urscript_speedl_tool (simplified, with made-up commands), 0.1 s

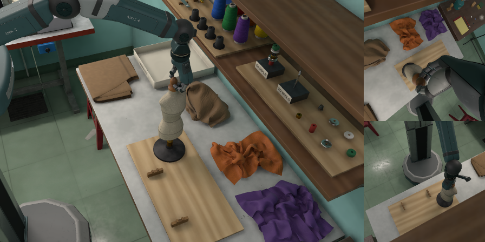R 34 892 1031, -40 80 45, 53 60 -60, 23, tips 15 28 124, 24 66 125, 6 67 125. Camera 1317, 5 73 68, 100 -7 0

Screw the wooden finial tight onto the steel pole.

speedl(in_tool([-0.010, -0.003, 0.003, 0.02, 1.22, 1.66]), a=5)
rq_move(233)
set_thumb([0.000, 0.000, 0.000])
set_index([0.000, 0.000, 0.000])
set_middle([0.000, 0.000, 0.000])
